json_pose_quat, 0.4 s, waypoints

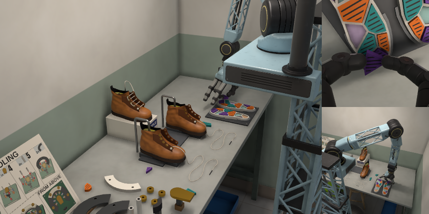R 435 -389 59, 3 5 -100, 39 92 6, 23, tips 0 -26 158, 30 112 167, 0 20 160, -30 112 167. Camera -323 1329 945, 51 -74 -45, -83 -55 -3
{"arm": {"position": [0.435, -0.389, 0.059], "rotation": [0.008, 0.198, 0.980, 0.027], "gripper": 0.023, "thumb": [0.000, -0.026, 0.158], "index": [0.030, 0.112, 0.167], "middle": [0.000, 0.020, 0.160], "ring": [-0.030, 0.112, 0.167]}}

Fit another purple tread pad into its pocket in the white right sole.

{"arm": {"position": [0.386, -0.404, 0.045], "rotation": [0.000, 0.012, 1.000, 0.028], "gripper": 0.008, "thumb": [0.000, -0.024, 0.157], "middle": [0.000, 0.017, 0.158]}}
